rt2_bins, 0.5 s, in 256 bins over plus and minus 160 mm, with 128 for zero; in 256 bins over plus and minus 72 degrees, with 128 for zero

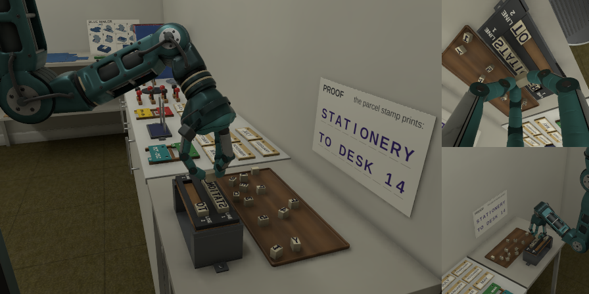R 399 -94 875, 14 2 -99, -40 91 -3, 14, tips 0 -8 153, 25 14 153, -7 4 153. Base. Camera 236 -663 1173, 27 88 -39, 96 -29 0

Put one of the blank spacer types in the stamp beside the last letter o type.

0 108 112 112 124 123 138 255 128 128 128 128 128 128 128 128 128 128 128 128
